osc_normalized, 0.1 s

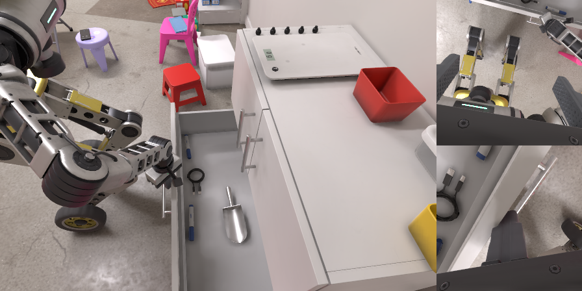R 345 -250 154, -1 0 -100, -71 -70 1, 0. L 337 -53 800, 0 0 -100, 0 -100 0, 110. Camera 446 -702 942, 9 61 -79, 99 -12 3

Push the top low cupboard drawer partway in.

[0.000, 0.000, 0.000, 0.000, 0.000, 0.000, 1.00, 0.000, 0.000, 0.000, 0.000, 0.000, 0.000, -1.00]
